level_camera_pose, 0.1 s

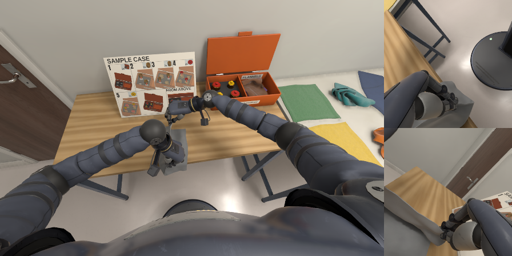R -101 585 401, -41 91 0, -91 -41 -2, 0, tips 16 44 124, 25 49 125, 6 45 124, -10 43 56, -22 42 51. L -95 587 200, -42 91 -1, -91 -42 -1, 0, tips 18 -45 125, 26 -51 126, 6 -45 124, -10 -43 56, -22 -42 51. Base. Head -8 58. Camera 1526, 0 85 53, 100 0 0
R475646350459591500409459498000t500500500i500500500m500500500r500500500l500500500 L476647300458591499409458499000t500500500i500500500m500500500r500500500l500500500 B500500500 E500500

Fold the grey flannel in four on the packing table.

R479650350449586499414449499000t505540475i491479489m498483487l501499500 L480650300447585499415447498001t504456473i489523488m498518487l501500500
